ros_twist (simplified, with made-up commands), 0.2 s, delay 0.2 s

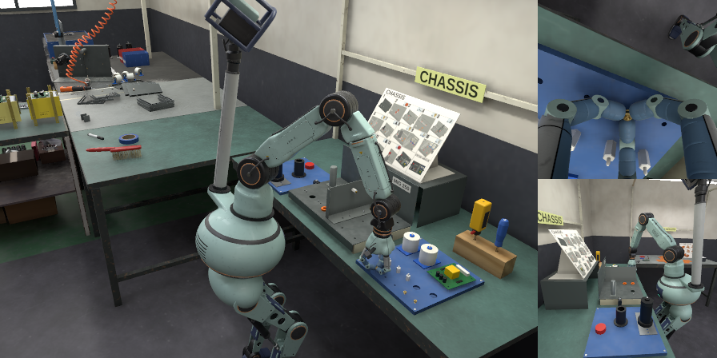R 242 -372 -1, 0 0 -100, 10 100 0, 7, tips 0 -11 132, 10 6 132, -10 6 132. Base. Camera -632 -1295 961, 40 80 -45, 90 -44 0

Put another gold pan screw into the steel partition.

twist: {linear: {x: 0.001, y: 0.000, z: 0.049}, angular: {x: 0.00, y: 0.00, z: 0.00}}
gripper: {position: 0.000}
thumb: {thumb_x: 0.000, thumb_y: 0.000, thumb_z: 0.000}
index: {index_x: 0.000, index_y: 0.000, index_z: 0.000}
middle: {middle_x: 0.000, middle_y: 0.000, middle_z: 0.000}
cmd_vel: {linear: {x: 0.000, y: 0.000}, angular: {z: 0.00}}
